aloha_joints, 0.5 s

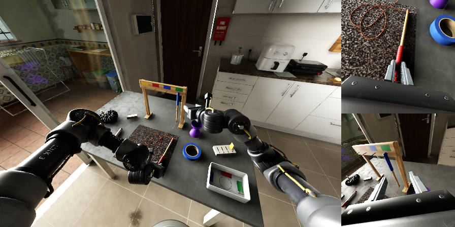R joints 46 24 -37 120 -50 -72 -89, 636 -120 283, 91 23 -35, 23 -97 -4, 60. L joints 79 14 -123 121 -50 -64 -22, 442 66 17, 56 -25 -79, -42 -91 -1, 15. Torso joints 759. Base. Camera 135 -1 663, 76 -1 -65, -1 -100 0
[1.372, 0.243, -2.143, 2.116, -0.871, -1.125, -0.376, 0.14, 0.808, 0.427, -0.639, 2.095, -0.878, -1.250, -1.559, 0.55, 0.759, 0.000, 0.000, 0.000]

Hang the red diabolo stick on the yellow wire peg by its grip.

[1.455, 0.222, -2.083, 2.191, -1.093, -1.058, -0.082, 0.00, 0.808, 0.428, -0.638, 2.096, -0.878, -1.250, -1.558, 0.55, 0.760, 0.000, 0.000, 0.001]
